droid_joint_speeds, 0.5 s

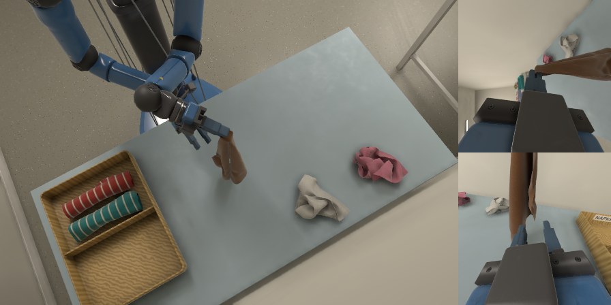R joints -39 -15 102 -77 -34 64, 500 -31 173, 98 10 -16, 14 -95 29, 36. L joints -43 30 97 -70 -99 -37, 591 20 408, 69 62 -37, -28 -25 -93, 2. Torso joints 759. Base. Camera 932 -107 1318, -29 12 -95, 49 87 -4

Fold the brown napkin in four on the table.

[0.05, 0.06, -0.07, 0.01, 0.05, -0.02, 0.61, 0.00, 0.00, 0.00, 0.00, 0.00, 0.00, 1.00, 0.000, 0.000, 0.000, 0.000]
